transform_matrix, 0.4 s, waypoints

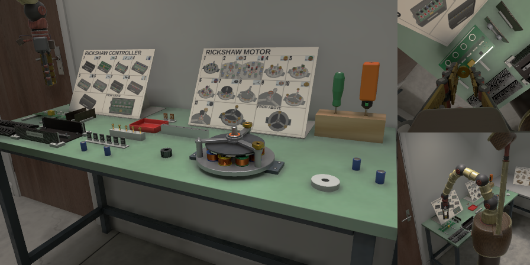R 502 -292 162, 1 0 -100, -99 -17 -1, 26. Base. Camera -963 -748 361, 94 -11 -32, -13 -99 -5
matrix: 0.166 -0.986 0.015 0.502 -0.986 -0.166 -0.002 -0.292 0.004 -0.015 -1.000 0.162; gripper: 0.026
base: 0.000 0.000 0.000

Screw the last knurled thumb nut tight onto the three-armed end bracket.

matrix: 0.582 -0.813 0.006 0.375 -0.813 -0.582 -0.008 -0.366 0.010 0.000 -1.000 0.162; gripper: 0.017
